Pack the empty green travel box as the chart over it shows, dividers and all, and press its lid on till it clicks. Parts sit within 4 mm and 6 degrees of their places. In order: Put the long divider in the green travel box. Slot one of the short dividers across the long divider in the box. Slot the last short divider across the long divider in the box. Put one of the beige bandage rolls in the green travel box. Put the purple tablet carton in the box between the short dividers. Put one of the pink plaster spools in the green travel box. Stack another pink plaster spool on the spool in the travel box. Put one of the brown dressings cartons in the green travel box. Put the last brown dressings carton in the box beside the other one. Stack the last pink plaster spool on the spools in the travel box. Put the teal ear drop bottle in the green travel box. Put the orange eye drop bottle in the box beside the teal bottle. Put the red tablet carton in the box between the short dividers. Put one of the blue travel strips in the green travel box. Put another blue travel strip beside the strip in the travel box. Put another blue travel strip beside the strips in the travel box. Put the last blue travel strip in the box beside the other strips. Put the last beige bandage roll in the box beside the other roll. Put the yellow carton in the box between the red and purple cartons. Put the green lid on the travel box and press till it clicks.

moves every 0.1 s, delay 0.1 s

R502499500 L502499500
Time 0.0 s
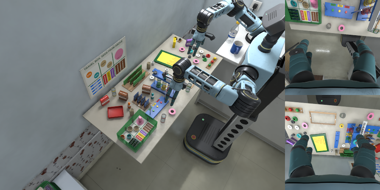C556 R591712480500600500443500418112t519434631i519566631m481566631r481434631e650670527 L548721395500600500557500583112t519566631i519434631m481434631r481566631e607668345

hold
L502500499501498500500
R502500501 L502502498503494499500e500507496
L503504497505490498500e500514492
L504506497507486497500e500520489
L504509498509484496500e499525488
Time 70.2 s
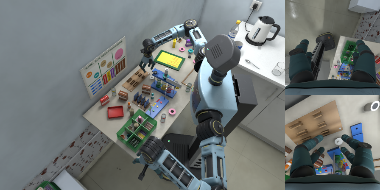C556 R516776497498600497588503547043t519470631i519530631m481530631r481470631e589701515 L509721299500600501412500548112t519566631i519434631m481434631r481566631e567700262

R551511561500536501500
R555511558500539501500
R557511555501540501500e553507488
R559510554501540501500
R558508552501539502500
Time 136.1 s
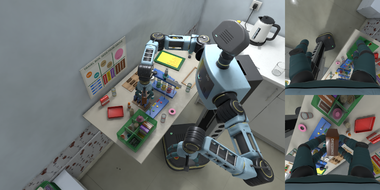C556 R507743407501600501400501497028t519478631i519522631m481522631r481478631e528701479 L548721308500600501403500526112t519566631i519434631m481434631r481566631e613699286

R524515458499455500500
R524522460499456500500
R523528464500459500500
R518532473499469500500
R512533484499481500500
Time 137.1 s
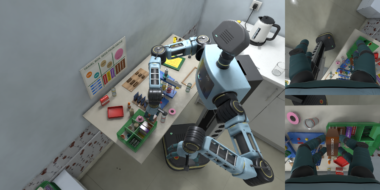C556 R518761383500600501437501422028t519478631i519522631m481522631r481478631e529707459 L548721308500600501403500526112t519566631i519434631m481434631r481566631e613699286

hold
hold
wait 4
R501498501
hold
hold
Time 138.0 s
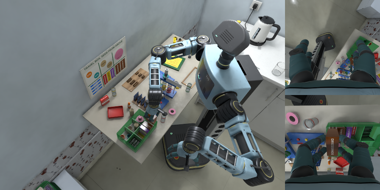C556 R518762383500600501437500423028t519478631i519522631m481522631r481478631e529708459 L548721308500600501403500526112t519566631i519434631m481434631r481566631e613699286

hold
R501508502
R502516502501499501500
R502520502
R501518502i500494499r500507498
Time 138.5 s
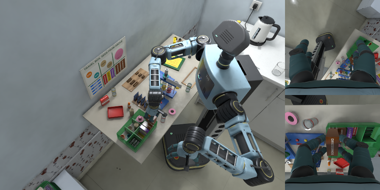C556 R519765383500600501437501422028t519478631i519522631m481522631r481478631e530709459 L548721308500600501403500526112t519566631i519434631m481434631r481566631e613699286

R501518502
R501520502
R500521501
R500519500
R500513500
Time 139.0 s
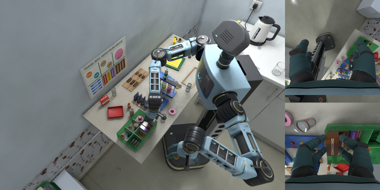C556 R518774383499600502437501422028t519478631i519522631m481522631r481478631e530712458 L548721308500600501403500526112t519566631i519434631m481434631r481566631e613699286

R501506500500500500500
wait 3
Rt500503499i500495499m500496499r500505499
Rt500501500i500498500m500499500r500502500
Rt500499500i500501500m500501500r500499500
Rt500497500i500503500m500503500r500497500
Rt500496500i500504500m500504500r500496500
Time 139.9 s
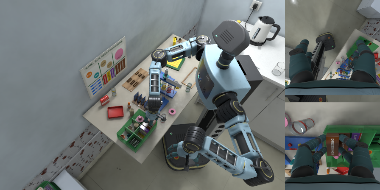C556 R518777383500600502437501422030t519477631i519523631m481523631r481477631e531714457 L548721308500600501403500526112t519566631i519434631m481434631r481566631e613699286

Rm500503500
hold
hold
R501499502
R501495502
R501491501
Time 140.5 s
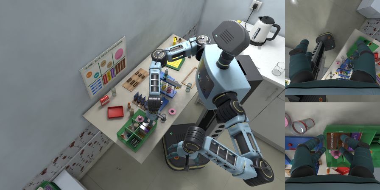C556 R518777383500600502437501422037t519474631i519527631m481526631r481473631e531714457 L548721308500600501403500526112t519566631i519434631m481434631r481566631e613699286

R501491501
hold
hold
hold
R499491500t500494500i500506500m500506500r500494500
R497485497498500501500t500482500i500518500m500518500r500482500
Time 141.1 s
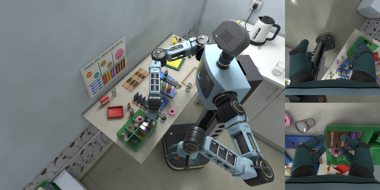C556 R518774383500600502437501422037t519474631i519527631m481526631r481473631e530713458 L548721308500600501403500526112t519566631i519434631m481434631r481566631e613699286

R491487489495502504500t500474500i500526500m500527500r500474500
R485496482491503506500
R481503478490503507500
R482505479490503507500
R488503487493502505500m500502500
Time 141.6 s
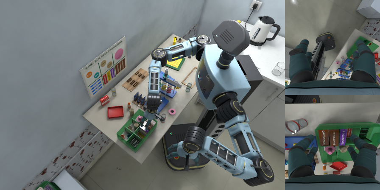C556 R513771377494600494435491424088t519447631i519552632m481552631r481448631e531711456 L548721308500600501403500526112t519566631i519434631m481434631r481566631e613699286

R495501494
hold
hold
hold
hold
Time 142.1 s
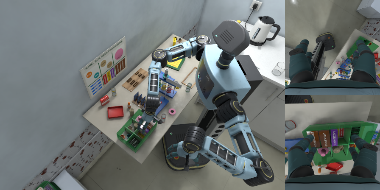C556 R510772373489599488435484426091t519446631i519553631m481554631r481447631e531712455 L548721308500600501403500526112t519566631i519434631m481434631r481566631e613699286

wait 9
R501501502
R501505502
R501511501
R501513501
R501512501
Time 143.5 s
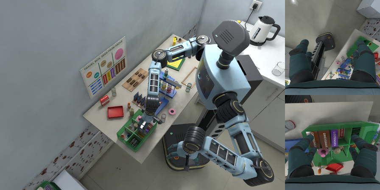C556 R510774373489599488435484426091t519446631i519553631m481554631r481447631e531713455 L548721308500600501403500526112t519566631i519434631m481434631r481566631e613699286

R501509501
R501506501
R501504501
R501502502
R501502502500499500500t499500500
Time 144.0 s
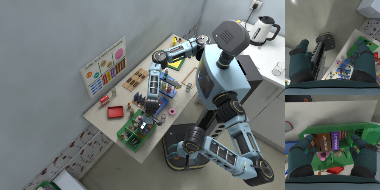C556 R510778373490599488435484426091t519446631i519553631m481554631r481446631e532714454 L548721308500600501403500526112t519566631i519434631m481434631r481566631e613699286

R500501502499497500500r500499500
R500501502499496500500t499499500
R499501502499495501500
R499501502500495501500
R499501502500496501500
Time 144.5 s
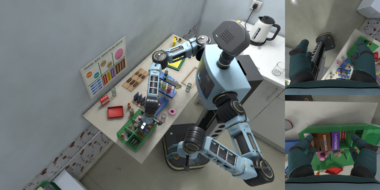C556 R510778373491599488438485423092t518446631i519553631m481554631r481445631e531714455 L548721308500600501403500526112t519566631i519434631m481434631r481566631e613699286

hold
hold
R500498502499499501500t500501500
R500494502
R500484501r500501500
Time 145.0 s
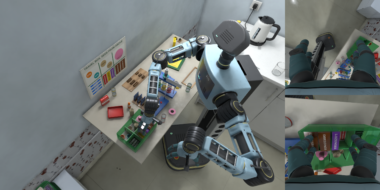C556 R509778374491599488441485421092t518445631i519553631m481554631r481445631e531714455 L548721308500600501403500526112t519566631i519434631m481434631r481566631e613699286

R501475501
R501474501
R502480502
R501488501
hold
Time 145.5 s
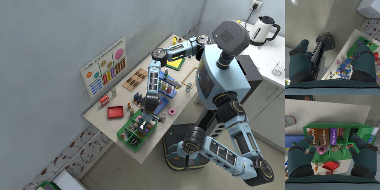C556 R509769374490599487441484421091t518446631i519553631m481554631r481446631e530710456 L548721308500600501403500526112t519566631i519434631m481434631r481566631e613699286

hold
hold
hold
R502493502e500501499
R502488503500501500500
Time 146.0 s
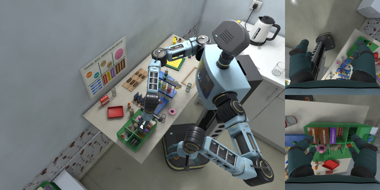C556 R509768373490599487441484421091t518446631i519553631m481554631r481446631e530710456 L548721308500600501403500526112t519566631i519434631m481434631r481566631e613699286

R503494505501503501500
R504506507501506502500
R505516507502507502500
R505519505501506502500
R504519503
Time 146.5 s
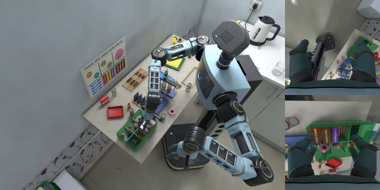C556 R510769375488599490436484425091t518446631i519554631m481554631r481446631e530710457 L548721308500600501403500526112t519566631i519434631m481434631r481566631e613700286

R503517502
R502514502
R501512501
R501509501
R501506501
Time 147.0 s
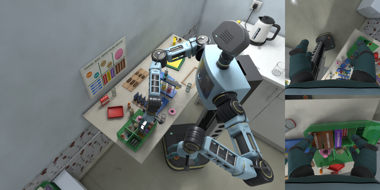C556 R511776376487599490435484426091t518446631i519554631m481554631r481446631e531714456 L548721308500600501403500526112t519566631i519434631m481434631r481566631e613700286

R501503502
hold
R500501501500499500500
R500501501500497500500
R500501501500495500500
R499500501500495501500t501500501
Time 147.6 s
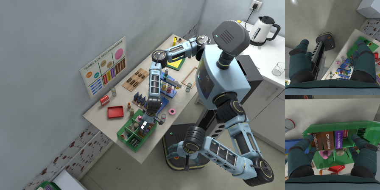C556 R511777375487599490436485425091t518446631i519554631m481554631r481446631e531714456 L548721308500600501403500526112t519566631i519434631m481434631r481566631e613700286

R499500501500495501500
R499500501500495501500
hold
Rt499500500
R500498502
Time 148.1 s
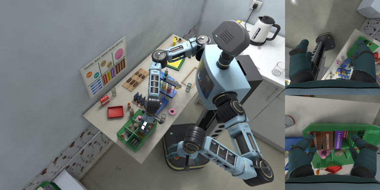C556 R511777375488599490441485420092t520446631i519554631m481554631r481446631e531714456 L548721308500600501403500526112t519566631i519434631m481434631r481566631e613700286

R500493502
R500483502t499501500
R501475501
R502474501
R502480501
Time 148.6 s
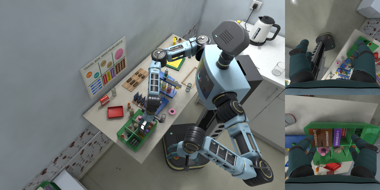C556 R510773376488599490442484420091t518446631i519553631m481554631r481446631e530712457 L548721308500600501403500526112t519566631i519434631m481434631r481566631e613700286

R501488501
hold
hold
hold
R504488505500501500500t501505500i500495500m500495500r500506500
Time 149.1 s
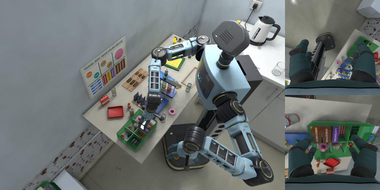C556 R510768375488599490442484420091t518446631i519554631m481554631r481446631e530709457 L548721308500600501403500526112t519566631i519434631m481434631r481566631e613700286

R507475510500504500500t501511500i500489500m500489500r500512500
R515459521500509499500t500511500i500489500m500489500r500512500
R523449532501514498500t500511500i500489500m500489500r500511500
R530444542501518498500t500504500i500496500m500496500r500505500
R535444547502521498500t500504500i500496500m500496500r500504500e496482532
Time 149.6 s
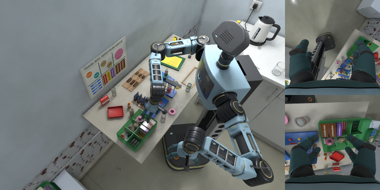C556 R516753383488599491433485427065t519460631i519541632m481542631r481459631e528704463 L548721308500600501403500526112t519566631i519434631m481434631r481566631e613700286

R541447546502524497500m500497500r500503500e499476528
R549453541502526496500t500509499i500485499m500485499r500515499e501469522 Le499500500
R559464530502527496500t500503500i500496500m500496500r500505500e503465510
R566477519502529496500t500498500i500501500m500501500r500498500e505463497
R564500514502533495500t500496500i500505500e503478493
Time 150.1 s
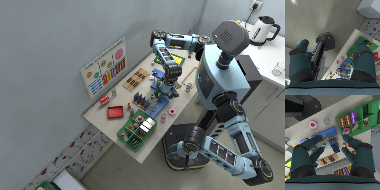C556 R537733399489599496411488457051t519466631i519533631m481534631r481468631e528692475 L548721308500600501403500526112t519566631i519434631m481434631r481566631e613700286

R555522513501538494500m500503500
R538545518500542494500
R522561522499543494500
R511571523498538494500
R507575520498531495500
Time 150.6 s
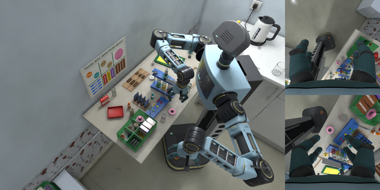C556 R556748405496600501401496514058t519462631i519537631m481537631r481463631e528691474 L548721308500600501403500526112t519566631i519434631m481434631r481566631e613700286

R505577515499522497500
R504575510499515499500
R503565506499508500500
R502552503
R501534502
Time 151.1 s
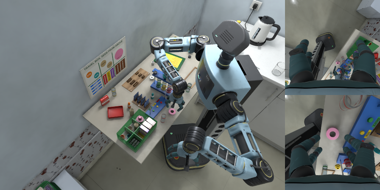C556 R557780410500600500409500542059t519462631i519537631m481537631r481463631e528707479 L548721308500600501403500525112t519566631i519434631m481434631r481566631e613700286

R501519501
R501508501
R501504501500500500500
hold
hold
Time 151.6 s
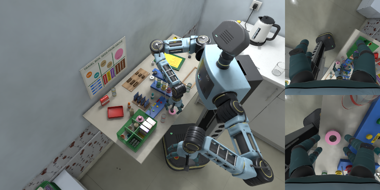C556 R557788410500600500409500542059t519462631i519537631m481537631r481463631e529712478 L548721308500600501403500526112t519566631i519434631m481434631r481566631e613700286

hold
R499510501t500505500i500495500m500495500r500505500
R499519500
R499524500t500505500i500495500m500495500r500505500
R500520501t500501500i500499500m500499500r500501500
R500512501t500507499i500489498m500489498r500511498
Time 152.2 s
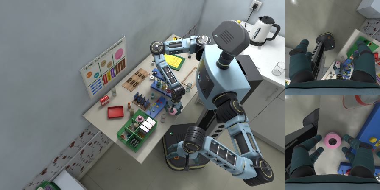C556 R557793410500600500409500542050t519467631i519533631m481533631r481467631e529715477 L548721308500600501403500526112t519566631i519434631m481434631r481566631e613700286

Rt500502500i500497500m500497500r500502500
R501501501t500507499i500489498m500490498r500510498
Rt500499501i500503501m500502501r500497501
Rr500497501
Ri500505501
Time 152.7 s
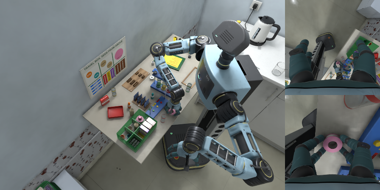C556 R557796410500600500409500542036t519473631i519525630m481526630r481474630e530716477 L548721308500600501403500526112t519566631i519434631m481434631r481566631e613700286

Rt500509500i500491500m500491500r500508500
Rt500503499i500496499m500496499r500504499
Rt500503500i500498500m500498500r500502500
Rt500506500i500495500m500495500r500505500
Rt500505500i500495500m500495500r500504500
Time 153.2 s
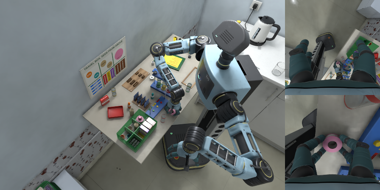C556 R557796410500600500409500542033t519475631i519525631m481524631r481475631e530716477 L548721308500600501403500526112t519566631i519434631m481434631r481566631e613700286

Rt500506500i500495500m500495500r500505500
Rt500503499i500496499m500496499r500503499
Rt500506498i500491497m500491497r500508498
Rt500509497i500486495m500486495r500513496
Rt500509497m500486495
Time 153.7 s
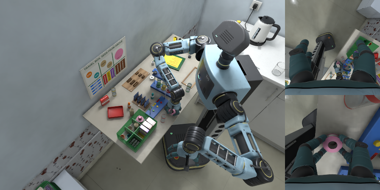C556 R557796410500600500409500542026t519480631i519522631m481522631r481478631e530716477 L548721308500600501403500526112t519566631i519434631m481434631r481566631e613700286

hold
Rm500488496
R501497501
R501486501
R499472501
R493456498500501501500
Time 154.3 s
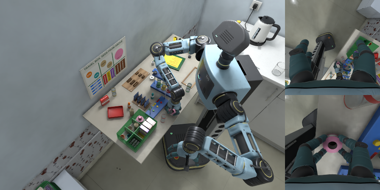C556 R557795410500600500409500542024t519481631i519520631m481520631r481479631e530716477 L548721308500600501403500526112t519566631i519434631m481434631r481566631e613700286

R483445495500502501500
R470442489501503502500
R458445484502504503500
R451450478502505504500
R447454474502506504500
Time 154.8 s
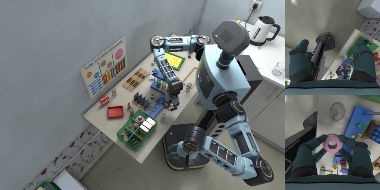C556 R547773407498600501410497544024t519481631i519520631m481520631r481479631e528704479 L548721308500600501403500526112t519566631i519434631m481434631r481566631e613700286

R446458470503507505500
R444466470503507506500
R439481474503508507500
R436498480503509507500
R437518489504510508500
